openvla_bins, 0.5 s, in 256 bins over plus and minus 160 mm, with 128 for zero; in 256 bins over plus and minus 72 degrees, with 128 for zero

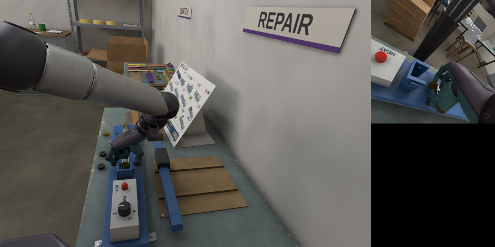R -185 135 683, -9 89 45, -99 -5 -9, 9, tips 17 30 106, 18 64 108, 6 43 65, -10 41 58, -21 41 52. Base. Camera 511, 8 -89 -45

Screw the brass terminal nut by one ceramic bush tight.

129 128 128 123 174 152 0 128 128 128 128 128 128 128 129 128 127 129 128 128 129 127 128 128 128
